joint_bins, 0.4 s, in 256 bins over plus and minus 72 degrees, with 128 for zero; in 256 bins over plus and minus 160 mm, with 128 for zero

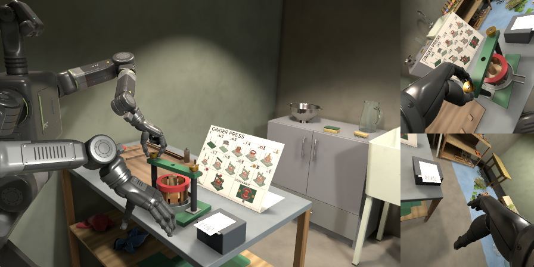R joints 66 89 -76 122 -126 57 -125, 401 -404 990, 0 0 -100, 99 -17 0, 96, tips 15 -12 123, 21 106 124, 4 106 125, -13 107 122, -28 104 102. L joints 108 31 -117 126 54 -74 107, 412 87 1003, 0 1 -100, -100 -5 0, 26, tips 15 -26 124, 24 -68 125, 6 -68 125, -10 -40 59, -21 -40 54. Torso joints 359. Base. Camera 435 -1117 1434, 13 95 -28, 99 -13 1

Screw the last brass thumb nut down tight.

128 128 128 128 128 128 128 255 128 128 128 128 128 128 128 128 128 128 128 128 128 128 128 132 140 121 127 127 163 84 30 128 126 127 128 129 128 128 129 128 128 127 126 127 127 126 128 128 128 128
